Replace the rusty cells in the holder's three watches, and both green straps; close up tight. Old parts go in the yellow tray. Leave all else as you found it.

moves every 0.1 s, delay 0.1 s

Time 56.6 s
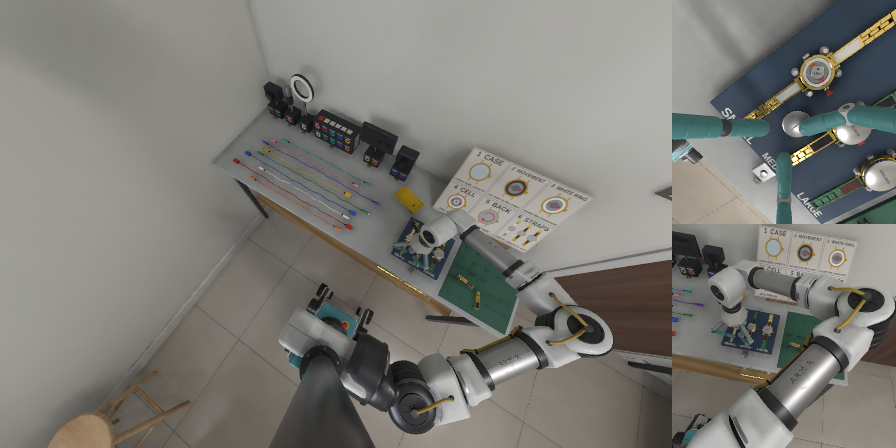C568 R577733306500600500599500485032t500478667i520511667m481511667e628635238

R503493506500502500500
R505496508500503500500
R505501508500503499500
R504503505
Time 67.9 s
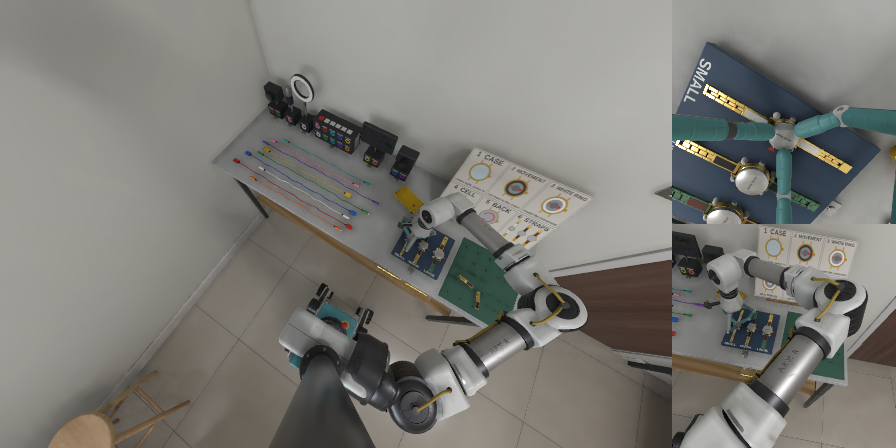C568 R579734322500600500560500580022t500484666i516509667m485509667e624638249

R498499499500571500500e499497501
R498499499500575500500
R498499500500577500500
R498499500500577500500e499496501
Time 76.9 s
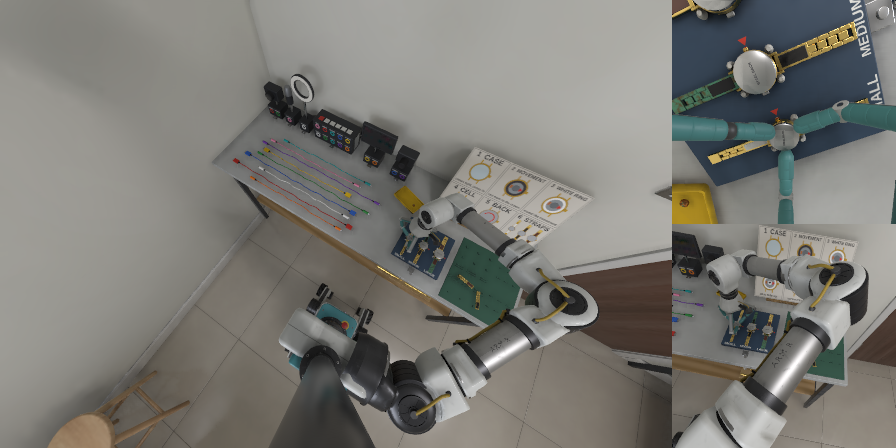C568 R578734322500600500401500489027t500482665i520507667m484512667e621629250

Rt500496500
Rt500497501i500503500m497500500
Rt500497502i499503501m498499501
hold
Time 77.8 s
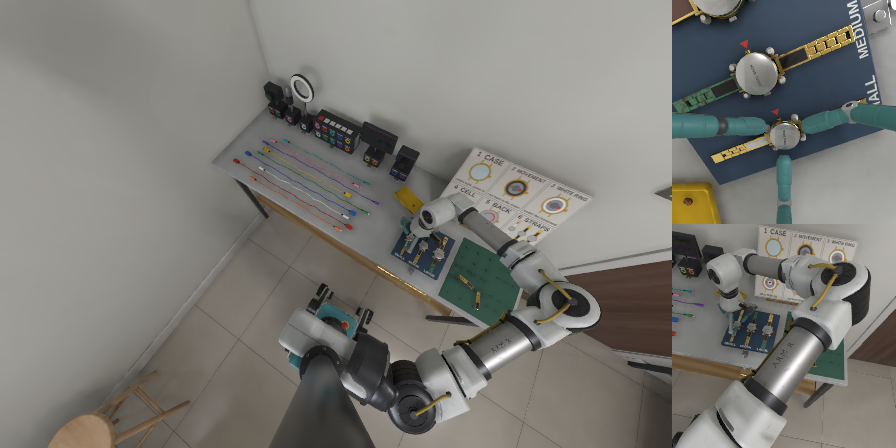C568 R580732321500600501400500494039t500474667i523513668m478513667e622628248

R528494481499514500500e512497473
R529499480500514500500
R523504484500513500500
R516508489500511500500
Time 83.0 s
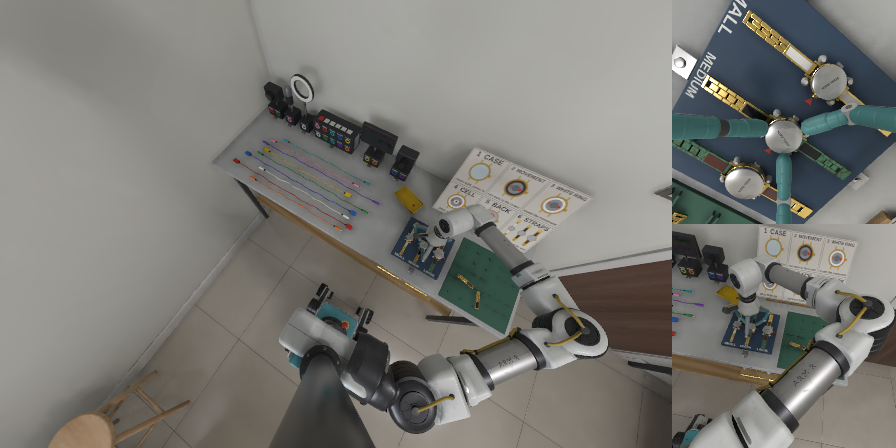C568 R592734314500600500546500589036t500476667i521513668m479512667e629638236

R499498499500566500500
R499498500500574500500e500496499
R499499500500577500500
R499499500500577500500t500499500
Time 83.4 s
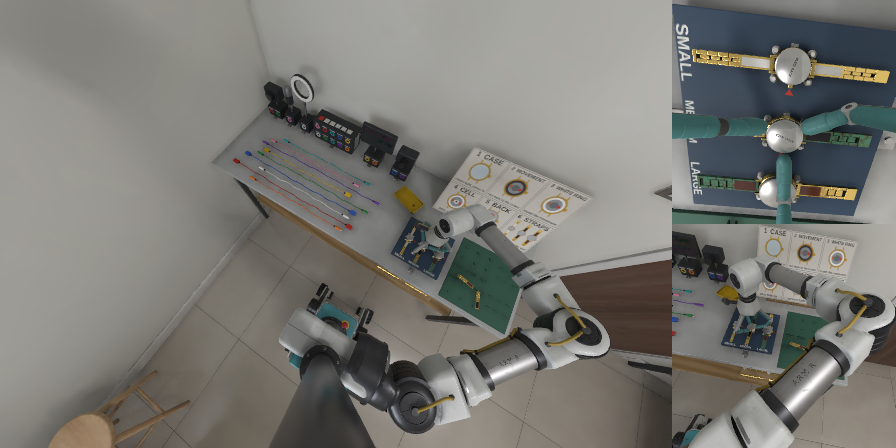C568 R592734314500600500597500525036t500476667i521513668m479513668e629636237

R498499500500577500500e500496499
R498499500500577500500
R498498500500577500500
R499498500500577500500
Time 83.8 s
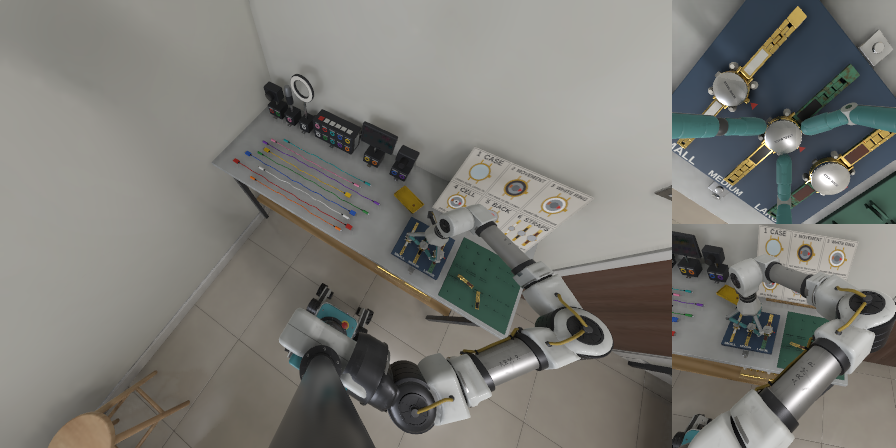C568 R592734314500600500587500450037t500475667i521513668m479513668e628635237

R499499500500577500500e499496501
R499499499500577500500
R498499499500577500500
R498499499500577500500e499494500
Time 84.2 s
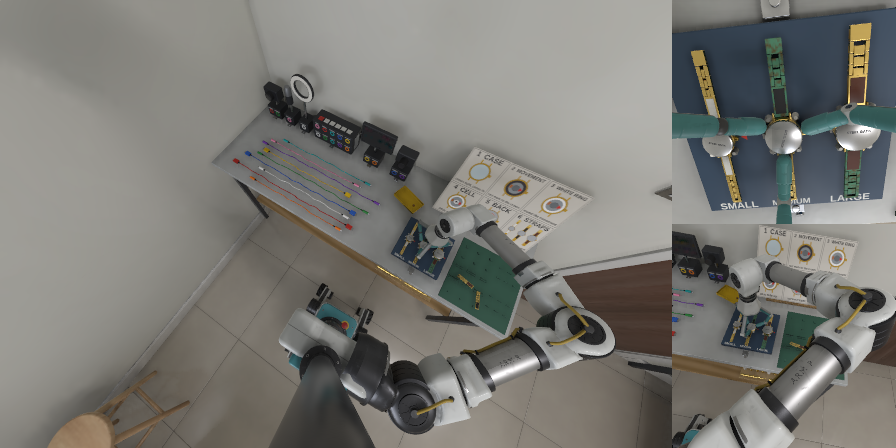C568 R592734314499600500505500400037t500475667i521513668m479513668e628633237

R499498500500578500500
R499499500500577500500
R499499500500577500500
R499499499500577500500e498495502
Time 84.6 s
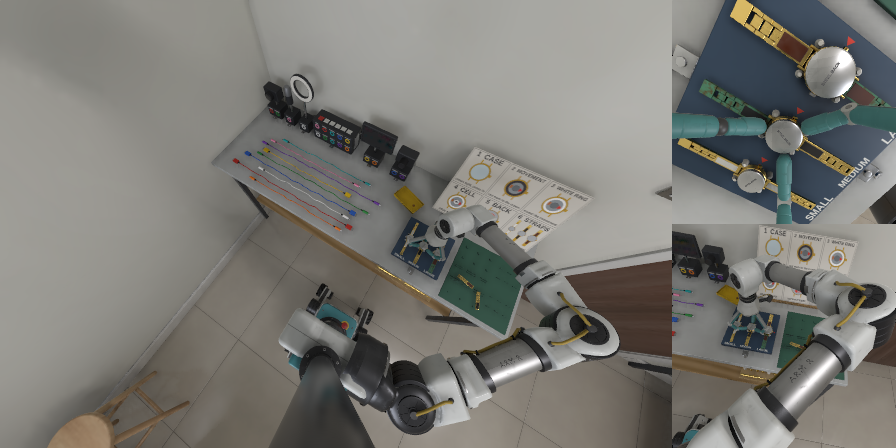C568 R592734314500600500425500433037t500475667i521513668m479513668e627631237

R499499499499577500500
R499498500500573500500t500503500i498498500m503498500
R499499500500553500500t500505500i496497500m504497500
R499499500500529500500i496497500m504497500
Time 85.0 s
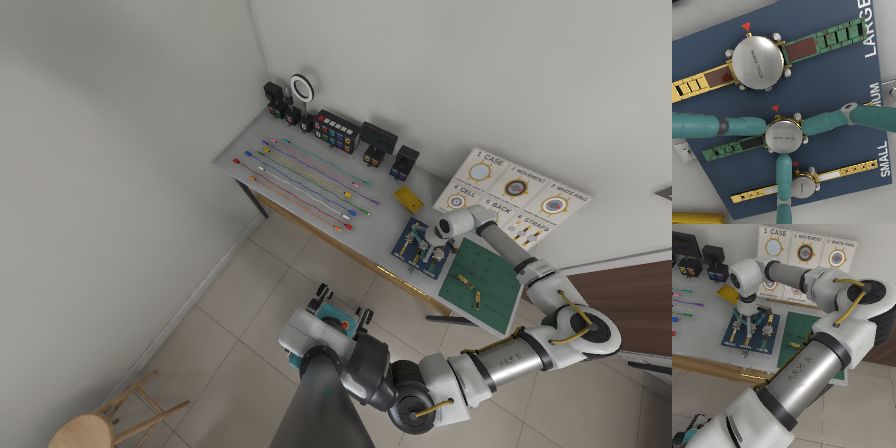C568 R592734314500600500400500509032t500478667i519511668m481511668e627629238

Rt500500499i499500500m501499500
Rt500503498i495498497m505497497
hold
Rt500504499i495497498
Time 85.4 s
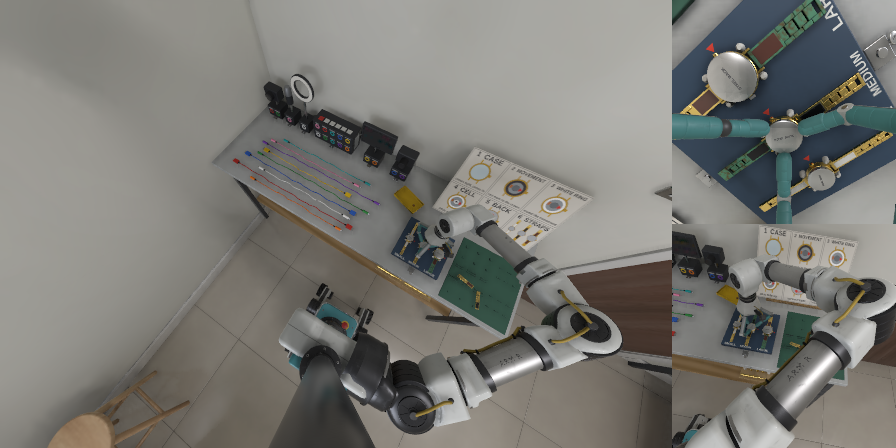C568 R592734314500600500402500518028t500481666i518510667m482510667e627629238

Rm505497498
hold
Ri495497498
hold
R499499499500487500500
R499499499500463500500e501503499
R499499499500441500500
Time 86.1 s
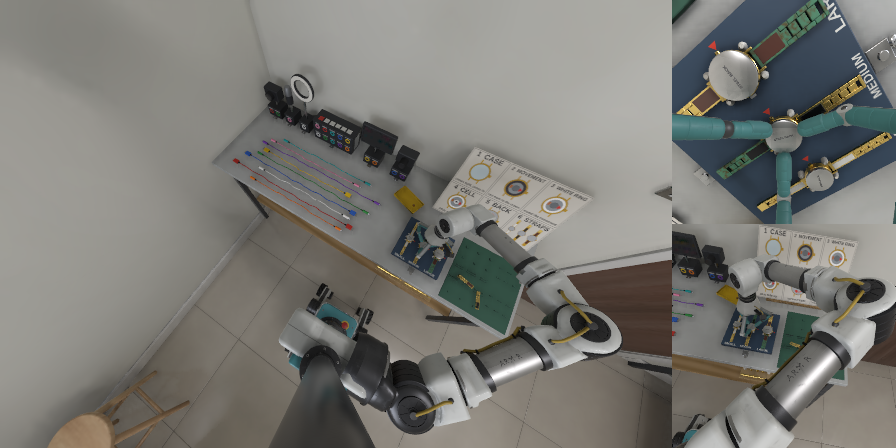C568 R592734314500600500400500504028t500481666i518511667m482510667e627630238

R499499500500429500500
R499499500500425500500e503509497
R499499500500423500500
R499499500500423500500t500502499m506497497e502506498
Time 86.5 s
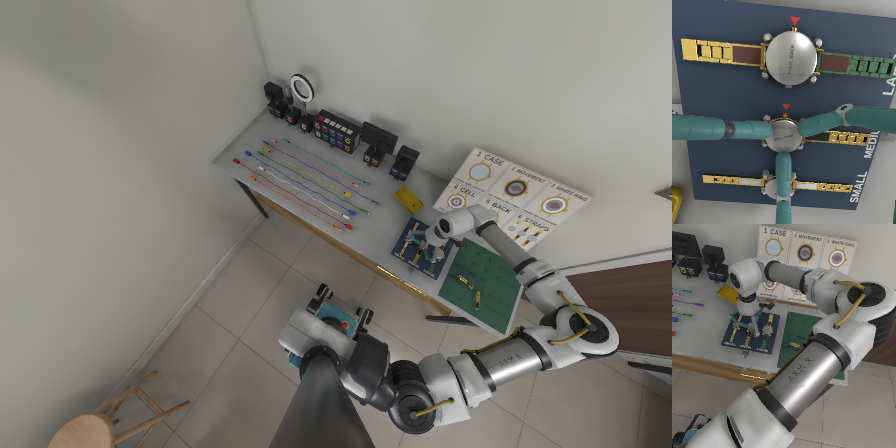C568 R592734314500600500430500429027t500481666i518510667m482510667e628632238

R499499500500423500500t500503499i494496497m507497497
R499499500500423500500i493496497m508496497
R499499500500422500500t500504498i492495496m508496496e502507498
R499499500500422500500m509495496
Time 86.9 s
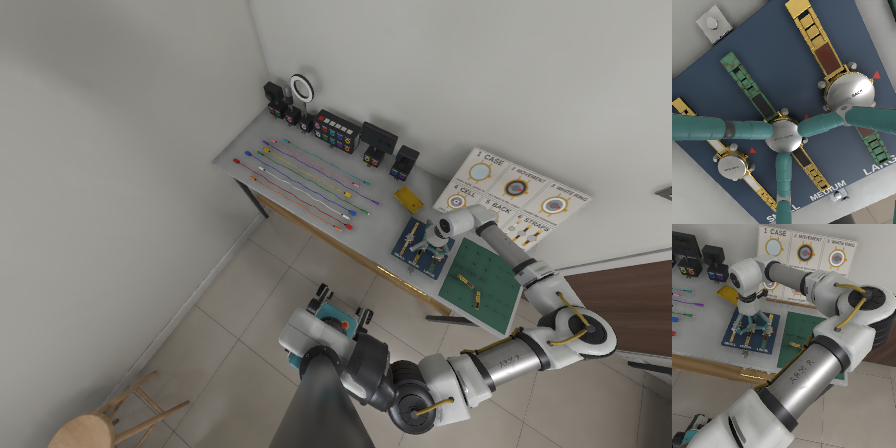C568 R592734314500600500522500403027t500481666i518511667m482510667e628634237

R499499500500423500500t500505497i491495495m510495495
R499499500501423500500t500506497i490494495m511494494e502506497
R499499500501423500500
R499499500500423500500t500507497i489493494m512494494
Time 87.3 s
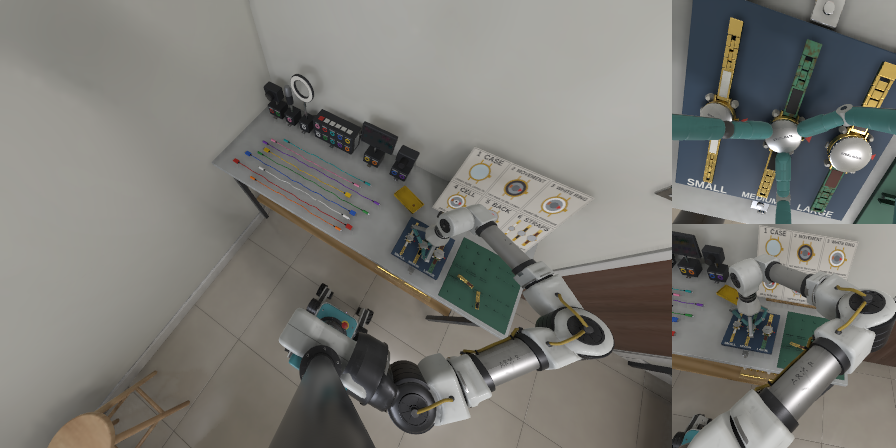C568 R592734314500600500590500456027t500481665i518510667m482510667e629635236

R498499500500423499500t500508496i488493494m513494493e501504499
R498499500500423499500t500509496i487492493m514493493
R498499499500422500500
R499499499500422500500t500510495i486491492m516492492
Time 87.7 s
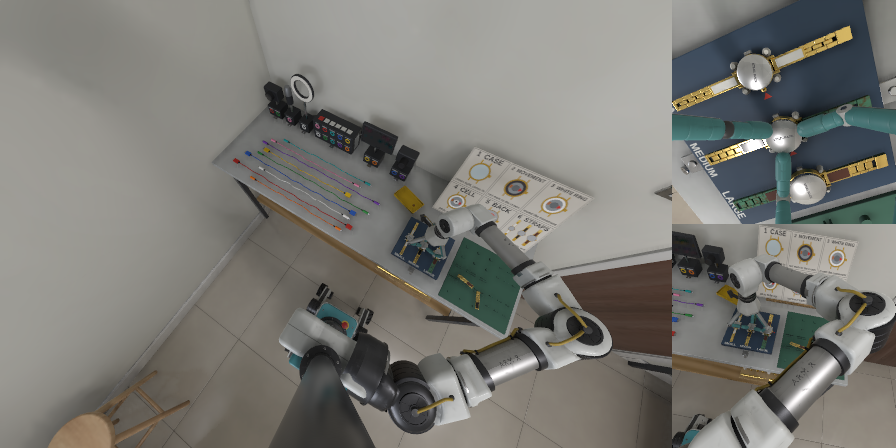C568 R592734314500600500591500542027t500481665i518511667m482510667e629637236

R499499499500423500500e501506499
R499499499500436500500t500505497i492495496m508495496
R499499499500460500500t500501500i499500500m500499500
Rt500499500i500501500m499500500
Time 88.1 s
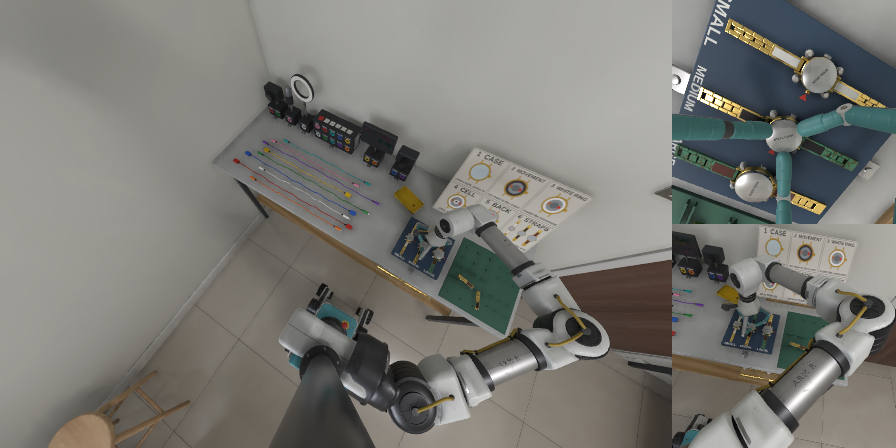C568 R592734314499600500547500588027t500481665i518511667m482510667e629638236

Rt500498500i502501500m498501500
Rt500497500i502501500m497502500
Rt500497500i503501500
R498499500
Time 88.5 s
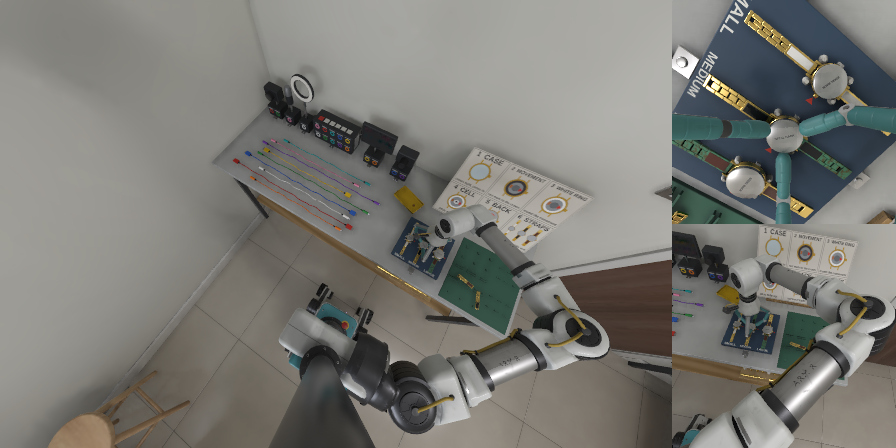C568 R592734314499600500543500590034t500478665i521512667m479512667e629638236

hold
R498499500500513499500t500499501
R499499500500537499500t500498501
R499499500500559500500t500498501e500496499
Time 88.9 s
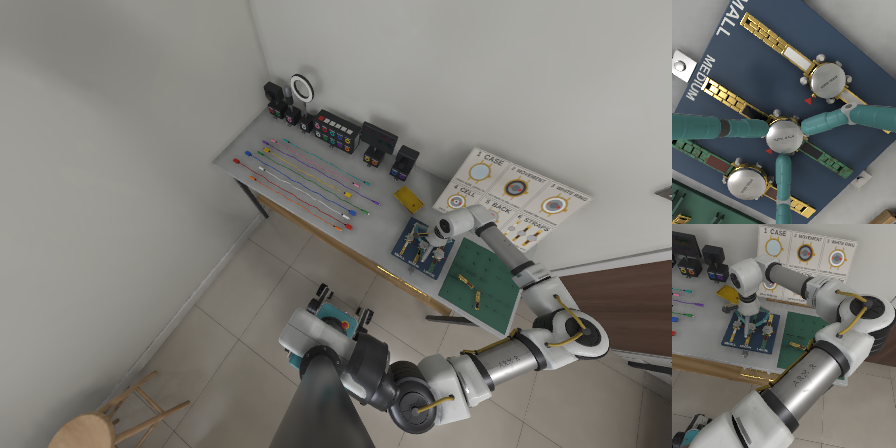C568 R592734314500600500556500583035t500477666i521513667m479512667e629638236

R499498500500571500500t500499501m500501500
R499498500500575500500t500499501
R499499500500577500500
R499499499500577500500e500497499
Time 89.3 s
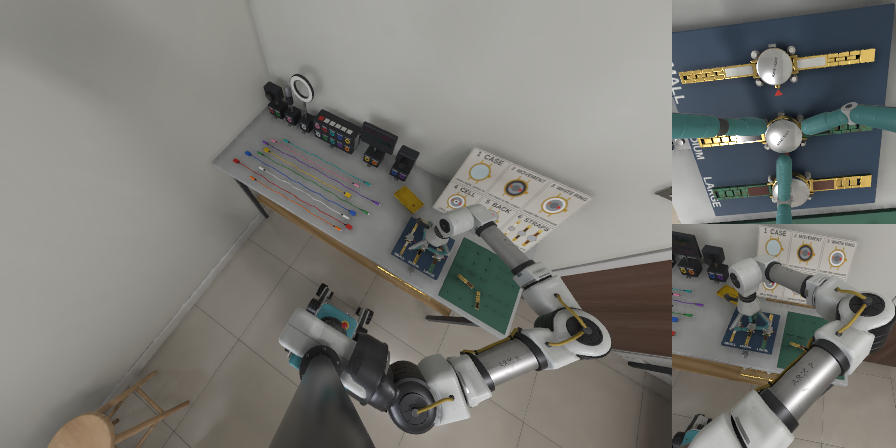C568 R592734314500600500599500514037t500475667i521513667m479513667e629637236

R499499499500577500500
R498498499500577500500
R498499500500577500500e499497501
R498499500500577500500
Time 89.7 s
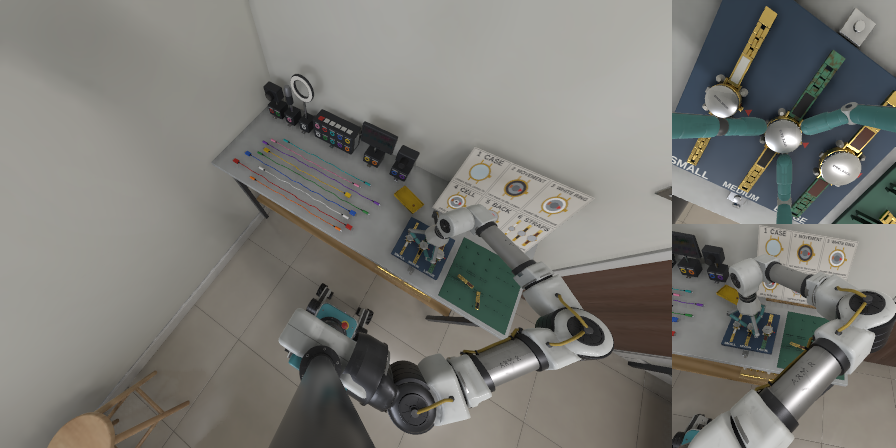C568 R592734314499600500565500424037t500475667i521513667m479513667e628635237

R499499500500577500500e499494500
R499499500500577500500
R499499499500577500500
R498498500500577500500e499494500
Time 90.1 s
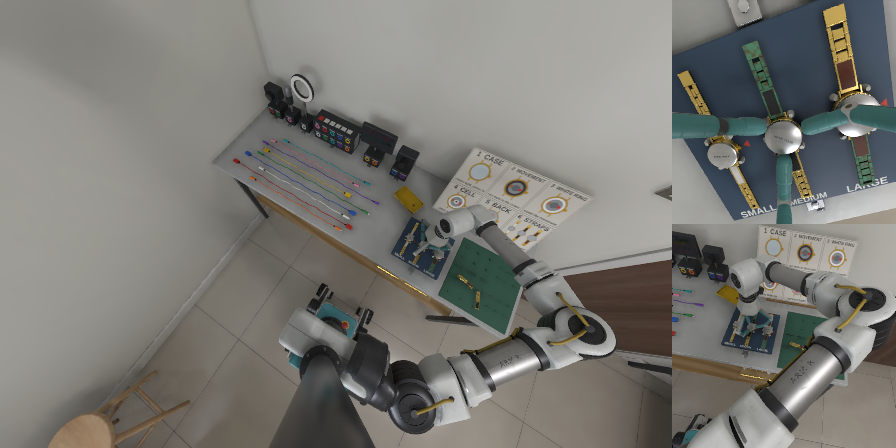C568 R592734314499600500494500400037t500475667i521513667m479513667e628633237

R498498500500577500500
R499498500500577500500
R499499499499578500500
R499499499499578500500e498494502
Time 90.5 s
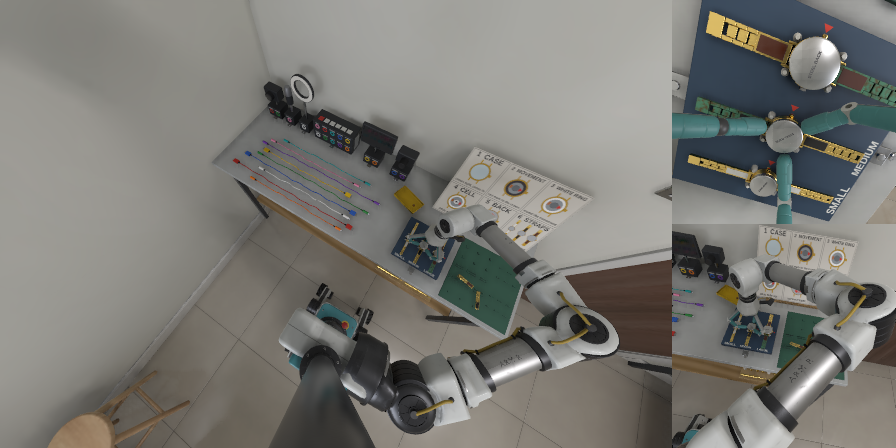C568 R592734314499600500412500452037t500475667i521513667m479513667e627631237

R499499500500577500500
R499498500500564500500t500505500i496498500m504497500
R499499500500540500500
R499499499t500505500i496497500m504497500
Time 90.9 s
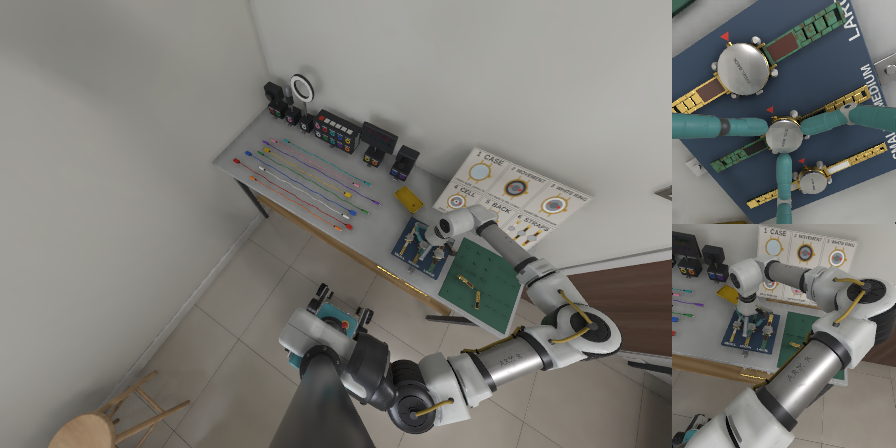C568 R592734314500600500401500516030t500479668i519511667m481511668e627630238

Rt500502498i497498498m503498498
Rt500503497i495497497m504497497
Rt500503498
Rt500501500i496498499
Rt500501500
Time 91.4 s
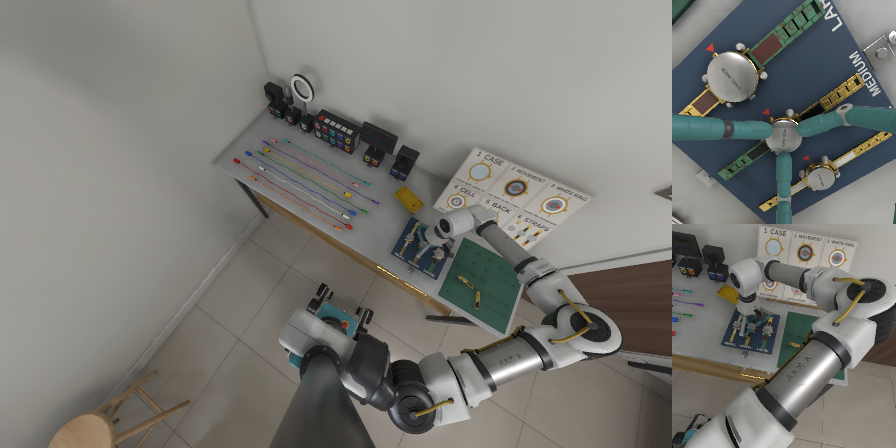C568 R592734314500600500402500518028t500481666i518510667m482511667e627629238

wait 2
R499499500500477500500
R499499500500453500500e502505498
R499499500500434500500
R499499500500428500500
